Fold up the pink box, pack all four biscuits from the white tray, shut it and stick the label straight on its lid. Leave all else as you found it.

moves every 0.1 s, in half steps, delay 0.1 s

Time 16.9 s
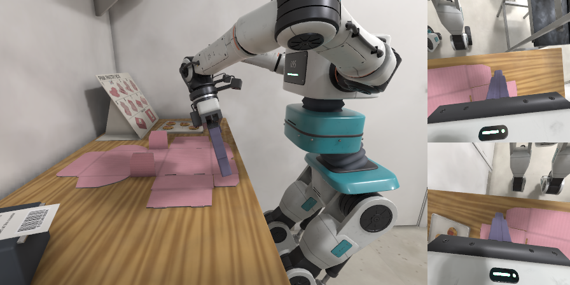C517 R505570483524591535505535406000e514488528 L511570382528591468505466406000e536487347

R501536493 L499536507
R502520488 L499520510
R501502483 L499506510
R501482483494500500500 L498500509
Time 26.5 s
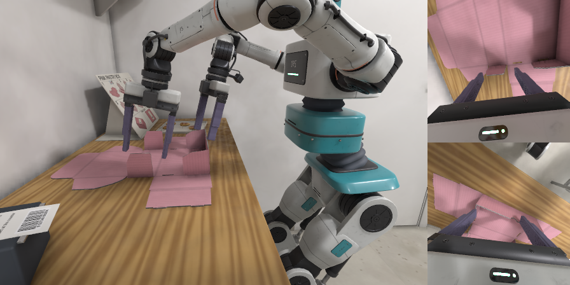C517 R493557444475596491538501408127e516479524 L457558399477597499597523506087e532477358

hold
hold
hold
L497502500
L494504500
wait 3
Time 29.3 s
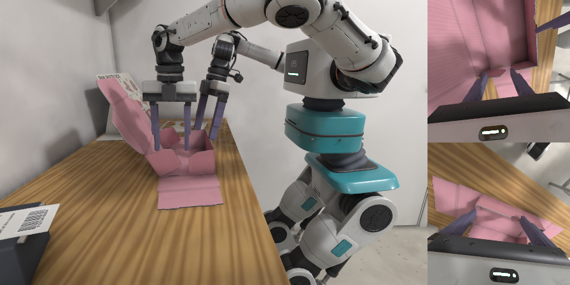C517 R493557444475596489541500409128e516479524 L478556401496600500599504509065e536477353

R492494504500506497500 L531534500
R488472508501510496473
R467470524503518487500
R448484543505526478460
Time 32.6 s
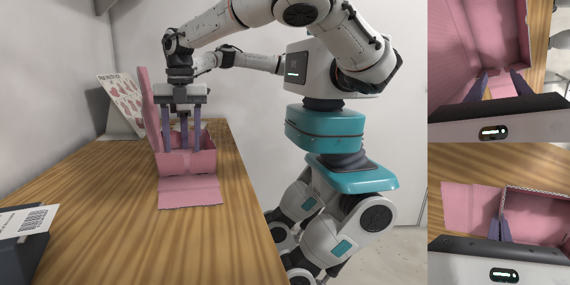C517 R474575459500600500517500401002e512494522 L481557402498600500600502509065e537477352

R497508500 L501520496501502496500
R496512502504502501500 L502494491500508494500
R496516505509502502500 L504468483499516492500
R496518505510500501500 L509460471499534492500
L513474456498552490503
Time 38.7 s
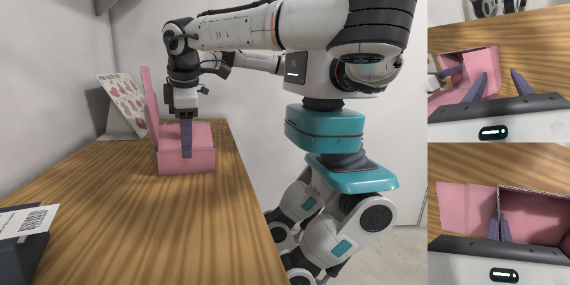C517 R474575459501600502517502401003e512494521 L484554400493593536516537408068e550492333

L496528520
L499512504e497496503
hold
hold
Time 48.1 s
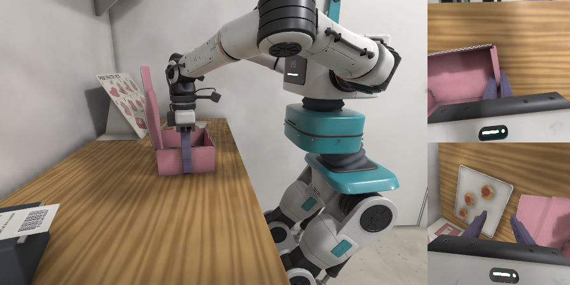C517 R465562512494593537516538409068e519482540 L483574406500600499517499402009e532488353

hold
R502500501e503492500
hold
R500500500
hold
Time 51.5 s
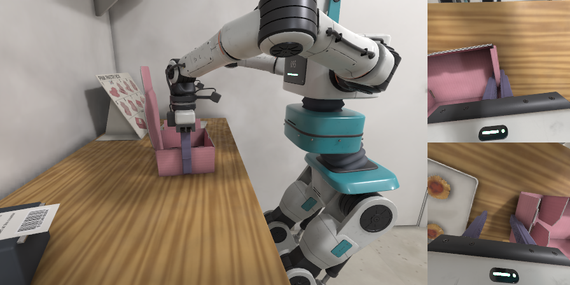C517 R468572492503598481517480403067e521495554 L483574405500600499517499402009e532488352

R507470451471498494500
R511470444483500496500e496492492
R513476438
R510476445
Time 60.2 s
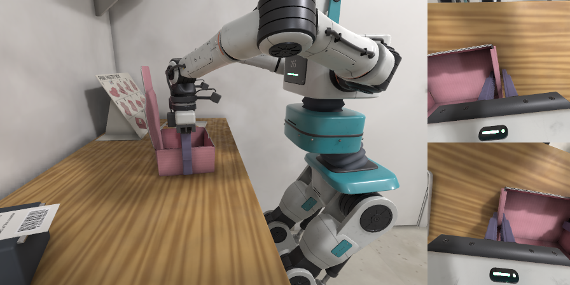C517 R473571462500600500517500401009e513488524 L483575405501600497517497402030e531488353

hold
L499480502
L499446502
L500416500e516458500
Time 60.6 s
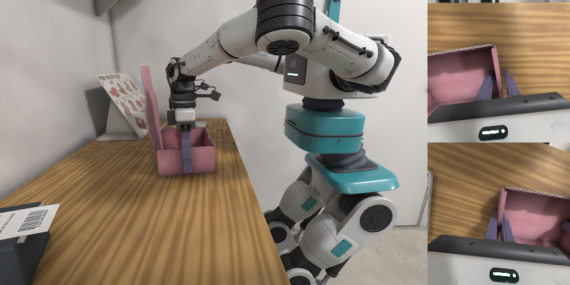C517 R473571462500600500517500401009e513488524 L483569405500600496517496402030e532486354

L500396500e517454501
R500508503503500500500 L499404523504508508497e518460500
L499436560511522525500e522466492
R499508504504500501500 L499466588515530539500
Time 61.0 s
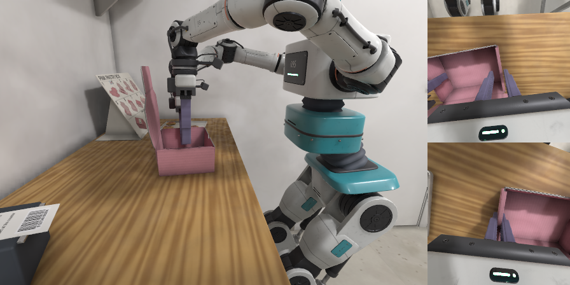C517 R473571462500600501517501401009e513488523 L483550411491600500510500400030e536476353

R499508504507500501500 L498484601518534547500
R499508507507500501500 L499494607520536548497
R499508507509500502500 L501496611521538549500
R499508507512500502500 L502496612520538548497e492508504
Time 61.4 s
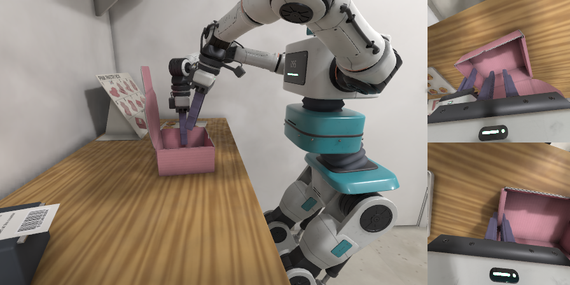C517 R473571462499600502517502402009e513488523 L483547434458589519480512403024e537476352

R498508509512500502500 L506494610520538548500e485512511
R498508509514500502500 L507494606519536545497e476526516
L508494599519534542500e470540517
R499508510514500502507 L507506579516528534497
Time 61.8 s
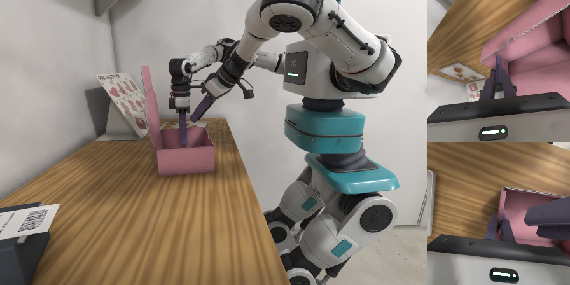C517 R473571463499600504517504402010e513488521 L485545457440567544451512414018e532481356

L506528549510518522500
L501542524507508511497
L501542508
L499530502500500500497
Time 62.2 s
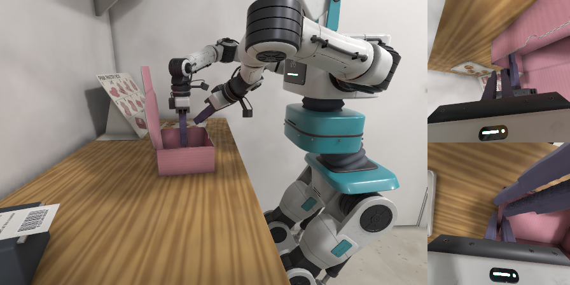C517 R473571463499600506517506402011e513488521 L486553465437558552443511419012e527492357

R499506507510500501507
hold
hold
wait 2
R499508507507500501508 L500510497500500500497
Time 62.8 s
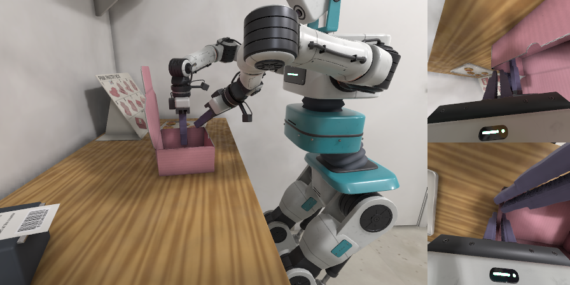C517 R473571463499600507517507402012e513488520 L486554465437558552443511419008e527493358

R499512507 L500516494
R500514506 L501524493
R500514506506500500508 L502530491498500496507e500508500
R500516506 L502534494
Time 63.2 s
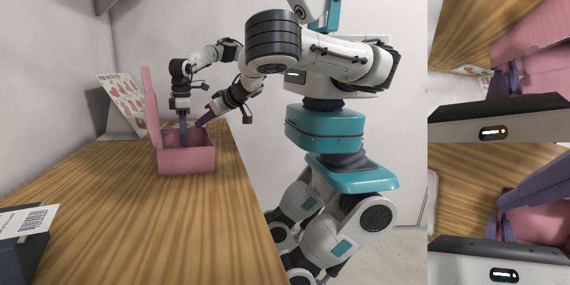C517 R473572463498600508517508402013e513488519 L486555464436556553442511419000e528495356

R500518506 L501536496
L501534496
hold
hold
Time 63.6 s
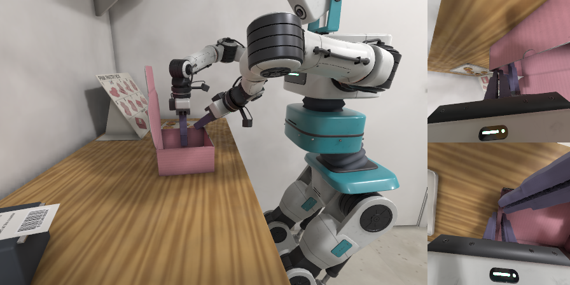C517 R473572463498600508517508402013e513488519 L486555463436554554442511419004e528496355

R499514504506500500513
hold
hold
hold
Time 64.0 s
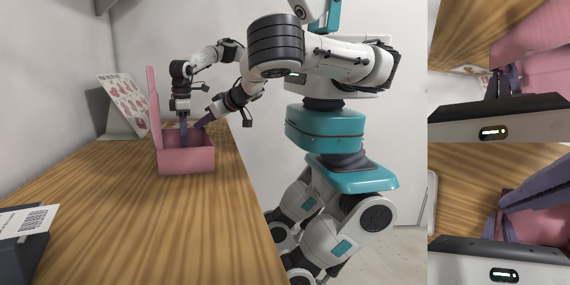C517 R473574464498600509517510402026e513489519 L486555463436554554442512419004e528497355

R499494502 L505532497
R499466502e507474498 L504518495
R497434500 L505500494
R498410499 L505480491
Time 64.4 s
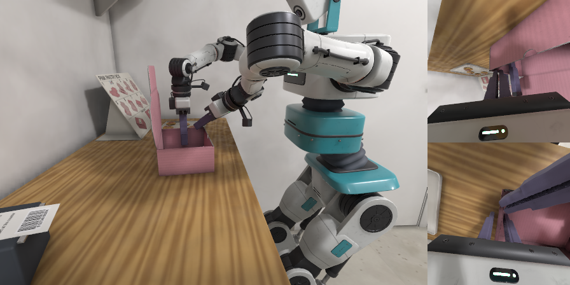C517 R473569464498599510517511402026e513486519 L486555463437556554442512419004e528496355

R500402500500500500505 L503462484496500499507
R499416507499500502500 L496456458490508499500e542442462
R497438516497500503512 L491464427486516498516e570432442
R496464520496500505500 L485474409483520499500
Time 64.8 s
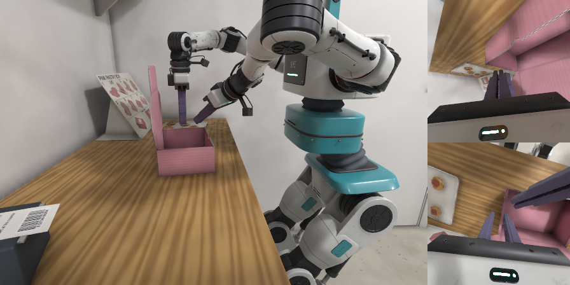C517 R473548465497600509517510402026e517476521 L486547453441561553438507422019e538483347

R496484520496500505500 L486486405480522499500
R496494520496500505507 L487490407480522499510
R496494517496500505500 L487488413483520499500
R496494517496500505500 L486488417483518499500e548518459
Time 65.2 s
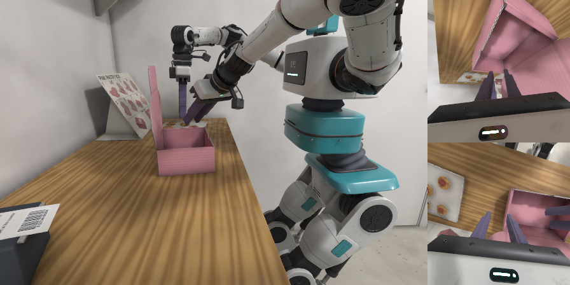C517 R472546470493600506517507402046e519474528 L482543433449568553426498433030e555474337

R496492520496500505508 L485490409480522499510e539560451
R496492523495500506500 L485492391477526499500e536566457
R495490525495498506507 L486488381476528498510e534544469
R495490527493498505500 L486488378476530498500e524520484
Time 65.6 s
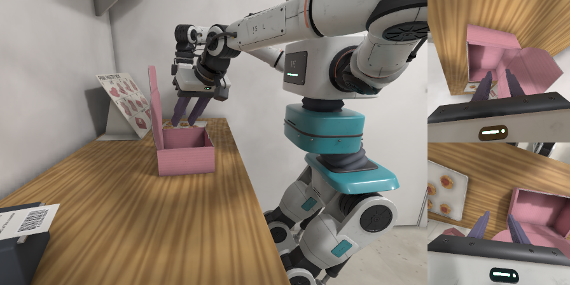C517 R471543475488599502517504402061e521473535 L479541409459576550415489448050e564486327

R494492532492500506508 L484488376474530499509e515508492
R496492541494502508500 L483486375473528498500e500500500
R500496565496504507500 L486488396477524499503e495496503
R504506598498506506500 L490496434484516500500
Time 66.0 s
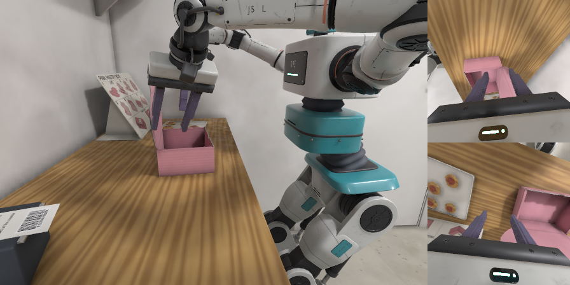C517 R470542482483599498517501401069e524473544 L476538386469584545407483467062e565488326

R507514619498508506500e550512595 L494498466490506499500
R509516626499510504500e557516590
R507516624500510503503e558526583
R509518623502510504500e560534577
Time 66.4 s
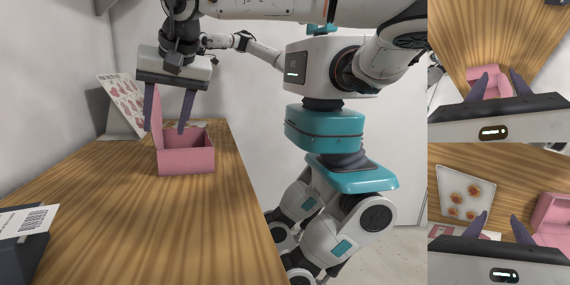C517 R472545512478598497509499400069e538477568 L475537380471586542405482473062e565487327

R508532609502508504500e556532563
R507552582500506503500
R503568549
R500572521
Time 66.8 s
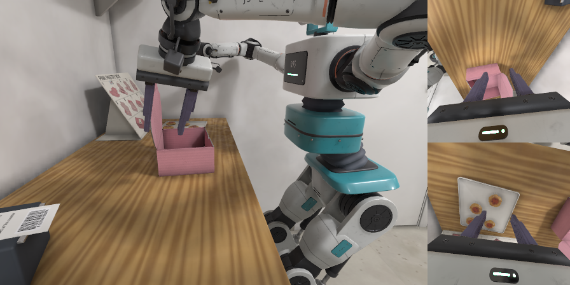C517 R474554530476597498505499400072e547483578 L475537380471586542406482473062e565487327

R500554503
R501524498
hold
R500500500
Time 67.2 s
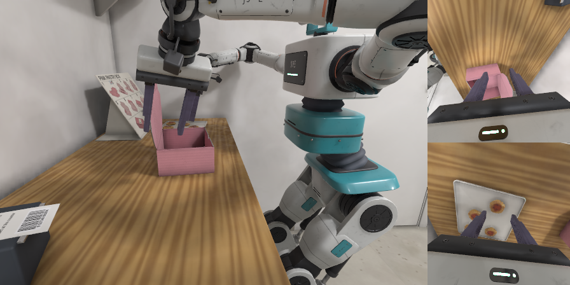C517 R474563531476597499505500400072e547488579 L475537380471586541406482473062e565487327

hold
hold
hold
L501500498
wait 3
R499516507500502500500
R498532512
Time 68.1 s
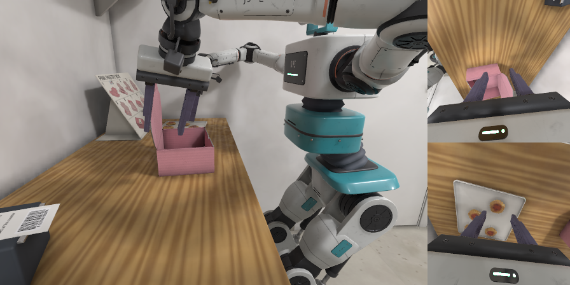C517 R473563531476597499505500400072e547488580 L475537379471586541406482473062e565487326

R499536510500502500500
R500534506
R500532503
R499528502500500500497
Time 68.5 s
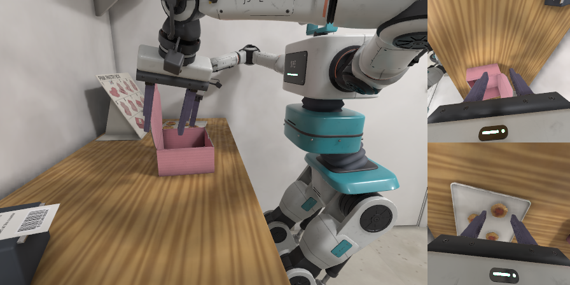C517 R473570533476597499503500400072e547491580 L475537379471586541406482473062e565487326

R500516500500500500496
R500506500
hold
R500500500500500500497
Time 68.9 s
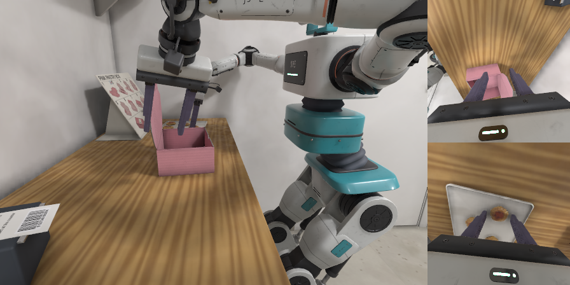C517 R473574533476597499503500400068e546492580 L475537379471586541406482473062e565487326

R500500500
R500500500500500500497
hold
R500500500500500500497
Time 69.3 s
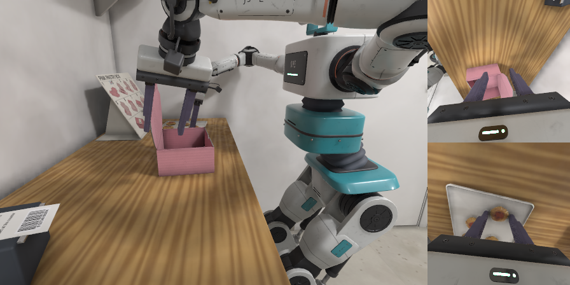C517 R473574533476597499503500400062e546492580 L475537379471586541406482473062e565487326

hold
R500500500500500500497
hold
R500500500500500500497
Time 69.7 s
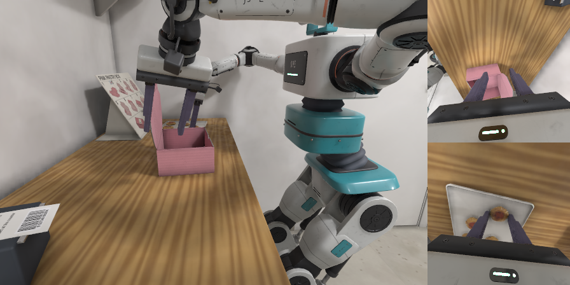C517 R473574533476597499503500400056e546492580 L475537379471586541406482473062e565487326

hold
R500500500500500500497
R500486500
R500460500e507482501
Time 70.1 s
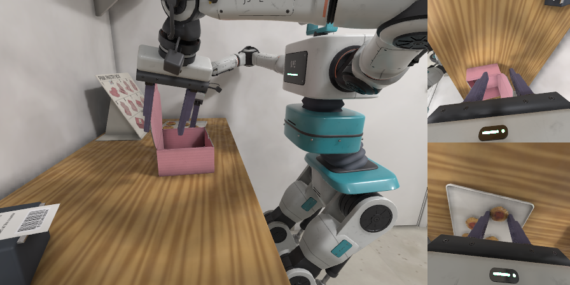C517 R473574533476597499503500400052e546492580 L475537379471586541406482473062e565487326

R500434497e508474499
R500414494e508470496
R499410473
R500418435500498500500 L500498500
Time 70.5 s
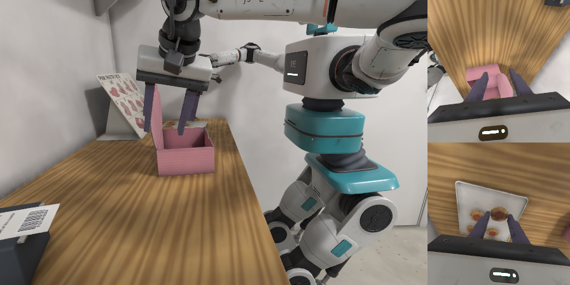C517 R473558532476597499503500400052e547485579 L475537379471586541406482473062e565487326

R497444401
R499476381500496500500e443460434
R498496372e438466424
R496502371500496500500e439474417
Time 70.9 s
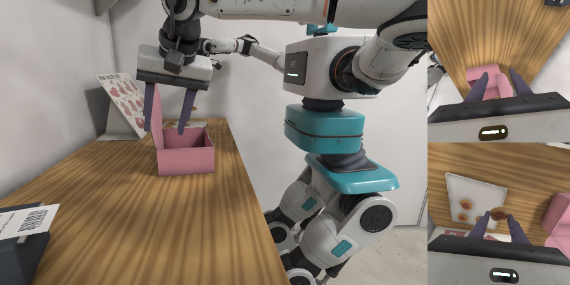C517 R473548513476597499505500400052e539478569 L475537379471586541406482473062e565487326

R498504370500494500500e443482410
R499502371e450486405
R499502371497496500500e455490402
R496502371497494500500e462494397
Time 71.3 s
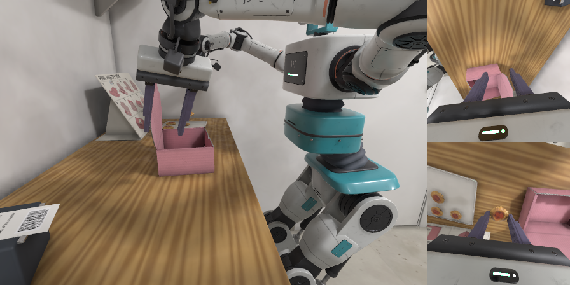C517 R472549480476597499508501400052e524473543 L475537379471586541406482473062e565487326

R498504370499494502500
R498502370499494502500
R498502372
R498502372499496502500
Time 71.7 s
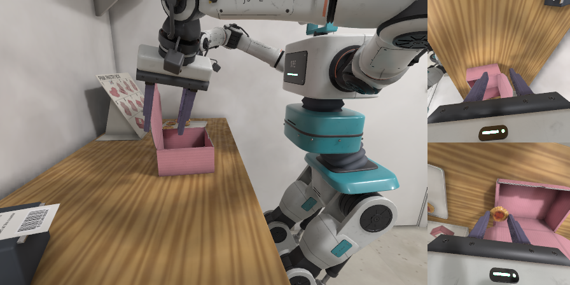C517 R472549451477597498512501401052e517475518 L475537379471586541406482473062e565487326

R497506374499494502500
R494512380
R494536408499496502500
R492568451
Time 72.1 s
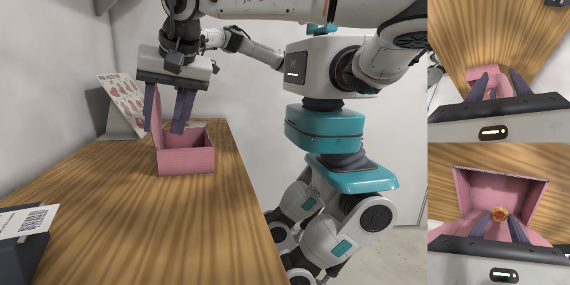C517 R471552424477597497515501401052e518483493 L475537379471586541406482473062e565487326

R489582485e494538482
R488578498
R493564499
R496550502
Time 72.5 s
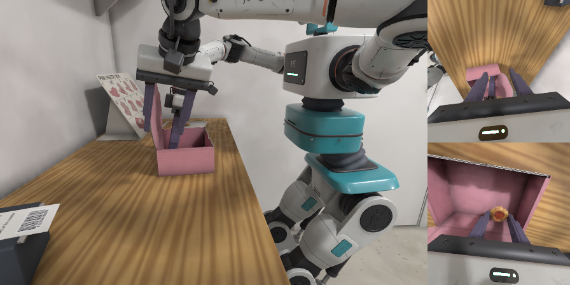C517 R470569420477597497516500401052e517491489 L475537380471586541406481473062e565487326

R499532502499500502513
hold
hold
R499500502
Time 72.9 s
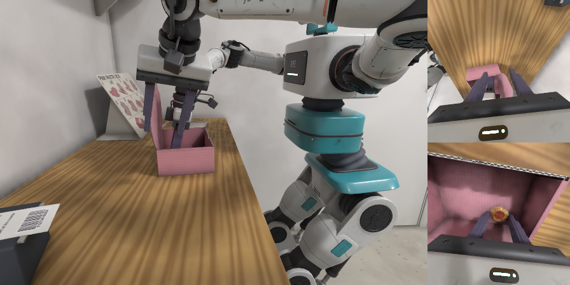C517 R469574420476597496516500401065e517493490 L475537380471586541406481473062e565487326

hold
hold
hold
R503464500
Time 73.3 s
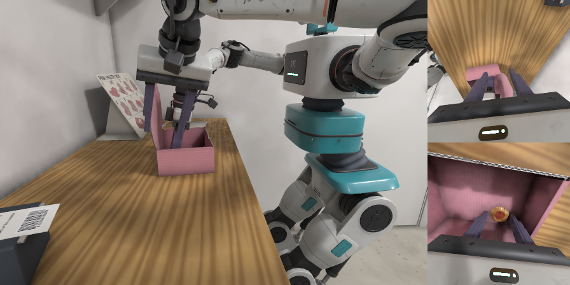C517 R469574421476597496516500401065e517493490 L475537379471586541406482473062e565487326

R504426501
R506400505
R511396515
R516424555501502498500
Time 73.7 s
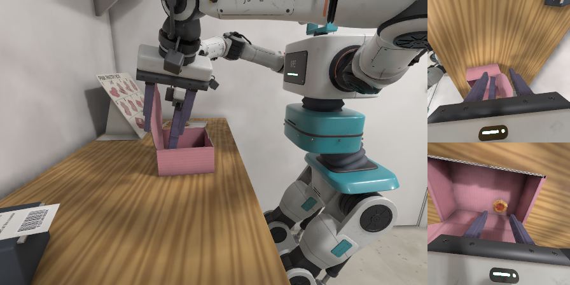C517 R470557421476597496516500401065e518486491 L475537379471586542406482473062e565487326

R520462601501504498500
R520486625e498458626
R521496630501504498500e508466627
R518500630501504498500e513480624
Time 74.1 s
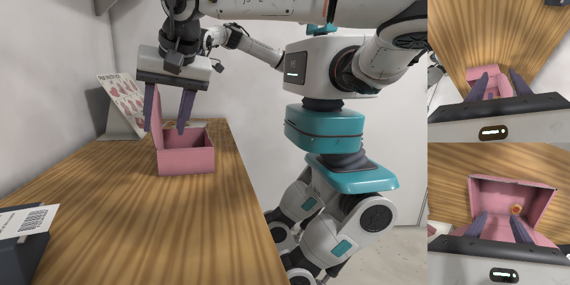C517 R475549447475597497514500401065e518473519 L475537380471586542405482473062e565487326

R509502631500504497500e520492619
R495502632501506498500e526500611
R483500632501506498500e530508604
R474502630503504497500e532514595
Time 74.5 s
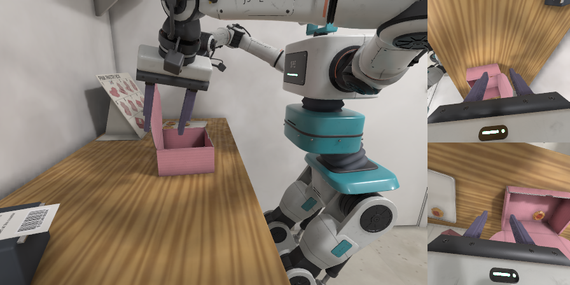C517 R475548475475597497510499401065e524472544 L475537379471586542406482473062e565487326

R467500626501504498500e532518580
R458500624501504498500
R448498621501504498500
R436500613503506500500
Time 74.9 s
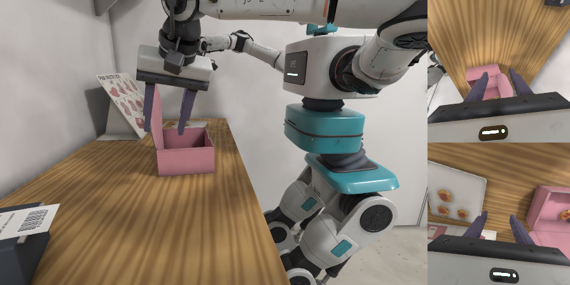C517 R466548503476597497508499400065e531478561 L475537379471586542406482473062e565487326

R426500605
R422498602502504501500e498516506
R422502599502504501500e493512496
R433526582502504501500
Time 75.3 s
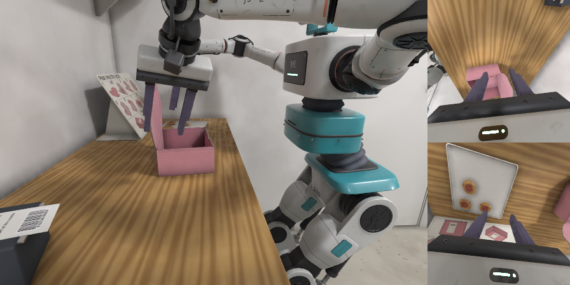C517 R450548526476597499505500400065e531482563 L475537379471586541406481473062e565487326

R450550560
R471566531502502501500
R488566508
R498542499
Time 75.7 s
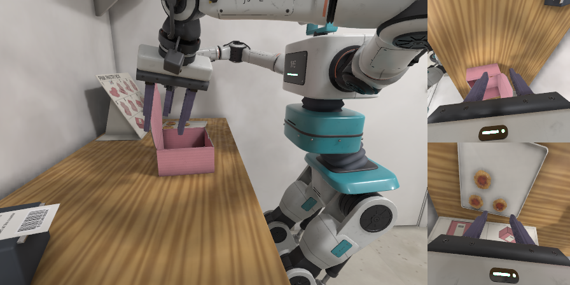C517 R442561534477597499503500400065e528489562 L475537380471586541406481473062e565487326

hold
hold
hold
R497526500
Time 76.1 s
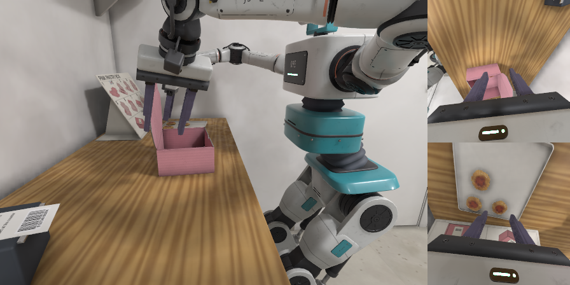C517 R443563534476597499503500400065e528489562 L475537379471586541406482473062e565487326

R496550499
R497552500
R500540500500500500497
R500524500499500502496
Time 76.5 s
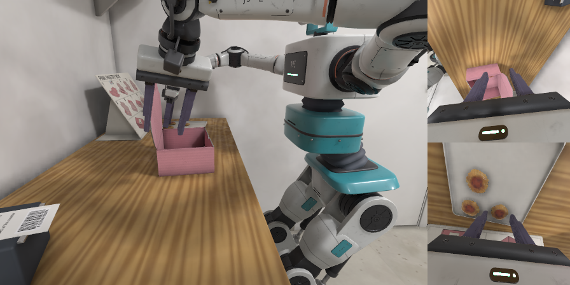C517 R442573534476597499503500400065e527494562 L475537379471586541406482473062e565487326

hold
R498500499500500500500
R500500500500500500497
hold
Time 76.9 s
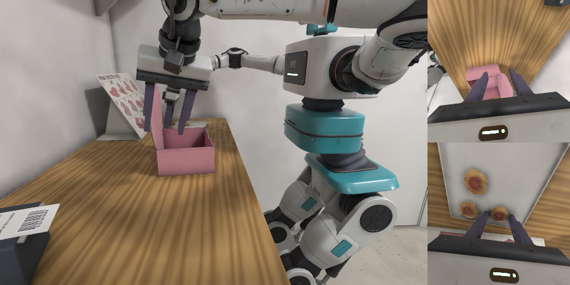C517 R442574534476597499503500400058e527494562 L475537379471586541406482473062e565487326

R500500500500500500497
hold
R500500500500500500497
R500498500
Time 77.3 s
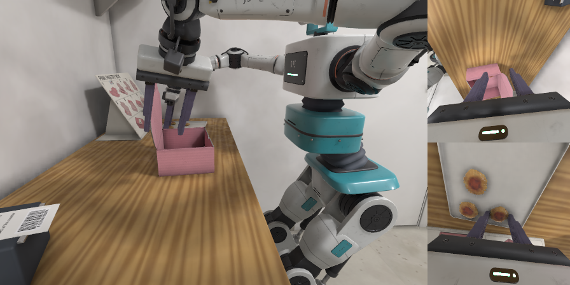C517 R442574534476597499503500400053e527494562 L475537379471586541406482473062e565487326

R500480500500500500497
R500454500
R503426497
R506408492e508456496
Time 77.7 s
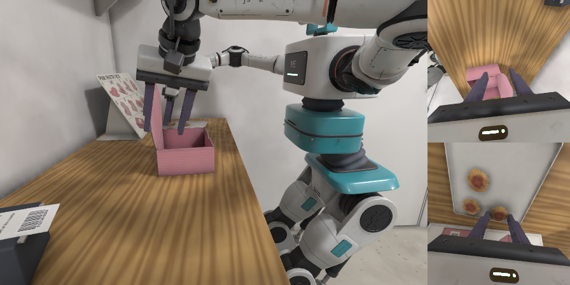C517 R442565534476597499503500400052e528491563 L475537379471586541406482473062e565487326

R529410472
R556424446501498498500
R575452424501496498500
R585482409500494500500
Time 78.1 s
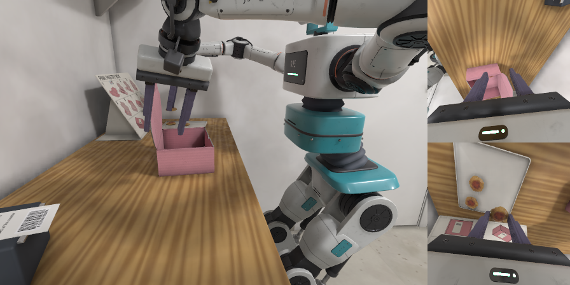C517 R453548523476597499505500400052e532481564 L475537379471586542406482473062e565487326

R585500399498494499500e508476496
R577504390498496499500
R562506380500496497500
R548504375500494497500
